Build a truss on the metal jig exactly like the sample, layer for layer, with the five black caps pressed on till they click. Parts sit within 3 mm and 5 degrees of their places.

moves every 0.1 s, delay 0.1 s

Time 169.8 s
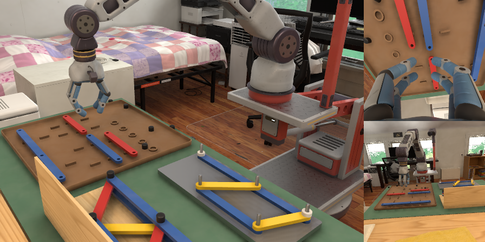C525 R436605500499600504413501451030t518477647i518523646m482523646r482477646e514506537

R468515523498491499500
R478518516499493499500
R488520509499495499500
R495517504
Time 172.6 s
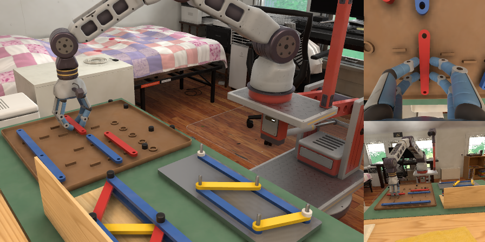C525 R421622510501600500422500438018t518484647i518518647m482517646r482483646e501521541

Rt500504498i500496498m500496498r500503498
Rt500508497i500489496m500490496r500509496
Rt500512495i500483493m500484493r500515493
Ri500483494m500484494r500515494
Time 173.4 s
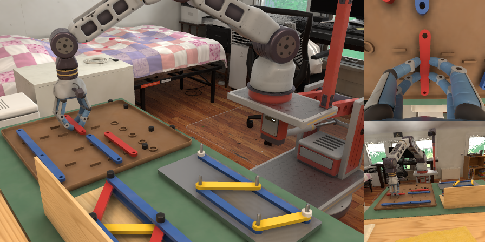C525 R421622510501600500422500438015t518486646i518517646m482516646r482485646e501521541

R501483500500501500500
R502477498500502500500
R507470494500504500500
R513467489500505500500
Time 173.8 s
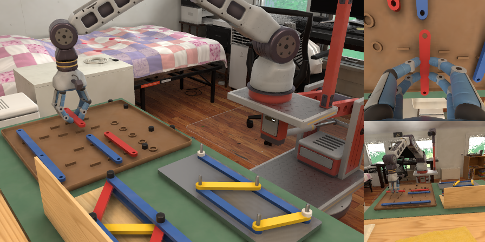C525 R422614510500600500420500439015t518486646i518517646m482516646r482485646e503518542

R522468482500506500500
R530473475500507500500
R537480469500507500500
R540486467500507499500
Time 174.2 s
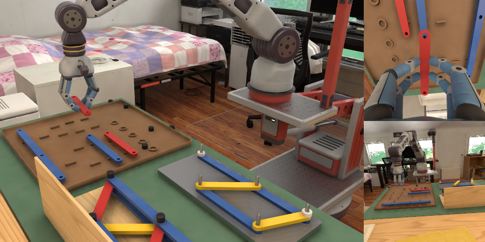C525 R432602501500600500415500447015t518486646i518517646m482516646r482485646e511508540

R542492466500507499500
R543496465500507500500
R543498465500507500500
R542499465500508499500
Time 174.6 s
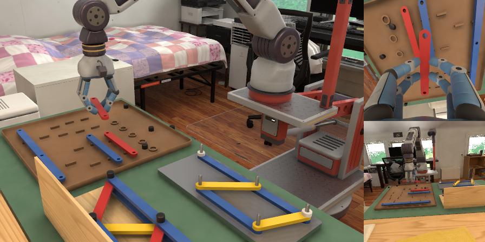C525 R452599485500600500410500457015t518486646i518517646m482516646r482485646e524499532

R542499465500508499500
R543500464500507500500
R543500465500507500500
R543500465499507500500
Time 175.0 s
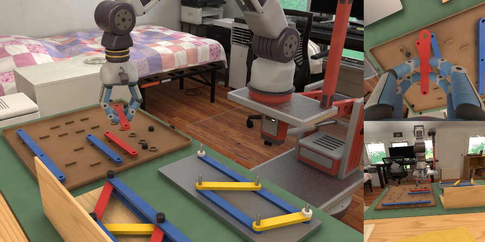C525 R470599470500600501405500468015t518486646i518517646m482516646r482485646e533495526

R542499465499507500500
R543500465500507499500
R543501465500508499500
R543500465500508500500
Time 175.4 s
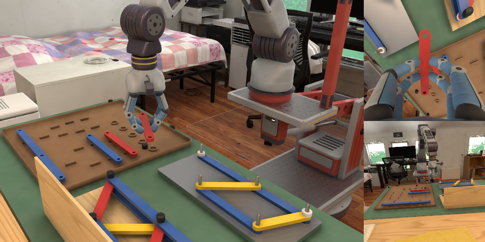C525 R486599457500600500403501477015t518486646i518517646m482516646r482485646e539494521

R542499465500507500500
R542500465500507500500
R543500465499507499500
R543500465499507499500t500511496i500483493
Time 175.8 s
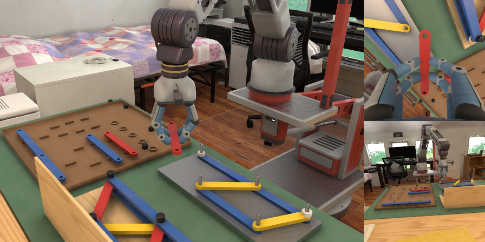C525 R503599442500600501401500488015t518486646i518517646m482516646r482485646e548495514

R543500465500507500500
R543500465500508500500
R543502466500508500500
R542502466499507500500
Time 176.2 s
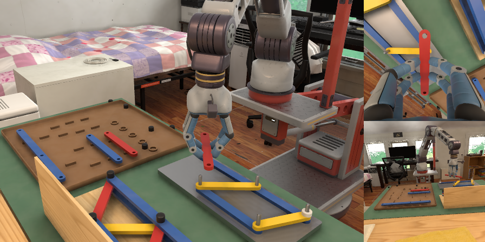C525 R521599427500600501400500499015t518486646i518516646m482516646r482485646e555497506

R541504466499507500500
R539506468500507499500
R534509472500506499500
R528511477500505500500
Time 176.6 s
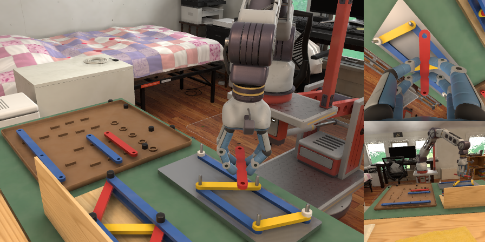C525 R538601413501600501400500509015t518486646i518516646m482516646r482485646e563503498

R519515485500504500500
R511517491
R504514496499501500500
R502509499
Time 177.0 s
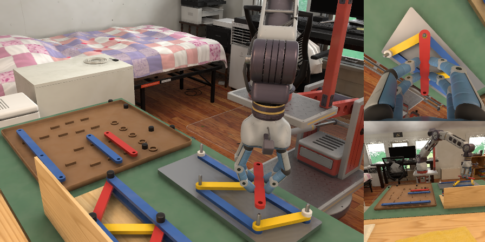C525 R545607407500600501401500514015t518486646i518516646m482516646r482485646e566509492

R500505500
hold
hold
hold
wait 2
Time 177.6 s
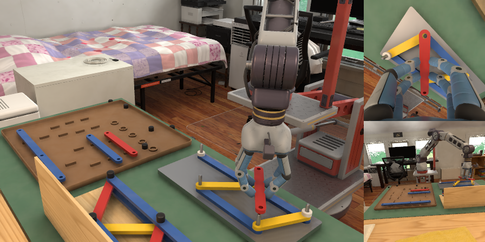C525 R545609407500600500401500514015t518486646i518516646m482516646r482485646e566509491

R499502500500501500500
R499504500
R499505500
R500505500
R500506500
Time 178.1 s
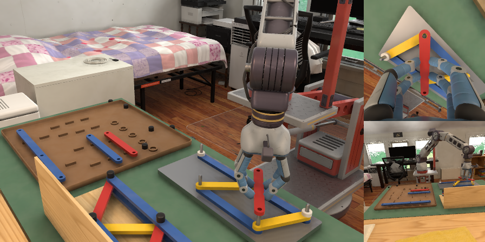C525 R545610407500600500401500515015t518486646i518516646m482516646r482485646e566510491

R500506500
R500506500
R500506500
R500506500
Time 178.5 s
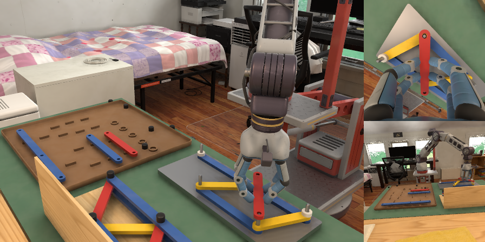C525 R545613407500600500401500515015t518486646i518516646m482516646r482485646e566511490

R500506500
R500506500
R500506500
R500506500
